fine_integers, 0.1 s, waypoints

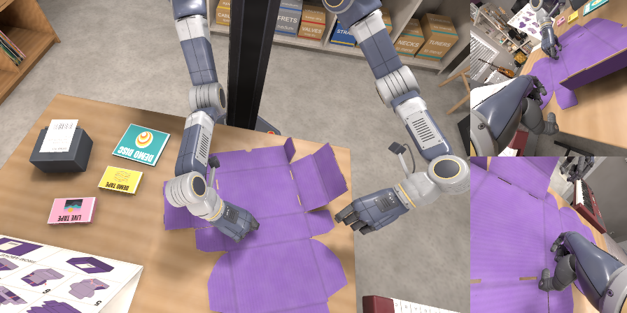R 592 -75 758, 1 0 -100, 30 96 1, 25, tips 16 19 106, 16 75 107, 6 43 74, -10 40 66, -21 40 59. L 596 216 833, 4 -14 -99, -30 94 -14, 26, tips 16 -18 107, 16 -76 108, 6 -44 74, -10 -40 66, -21 -39 60. Base. Camera 786 -120 1475, -50 6 -86, 3 100 5
59204,-7471,75847,4687,30926,103,2549,1596,1875,10646,1630,7512,10712,598,4335,7426,-975,4019,6590,-2140,3954,5905,59578,21601,83329,-4810,30731,-2226,2637,1596,-1817,10678,1641,-7556,10755,625,-4351,7443,-995,-4020,6624,-2133,-3909,5962,0,0,0

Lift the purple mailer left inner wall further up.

58941,-7467,74241,4654,31059,-54,3540,1444,1630,10818,1355,8754,11190,598,4350,7391,-981,4035,6560,-2116,3954,5941,59755,21555,83224,-4835,30746,-2147,2582,1587,-1935,10623,1641,-7567,10760,625,-4351,7478,-1000,-4024,6639,-2100,-3918,5859,4,0,-4
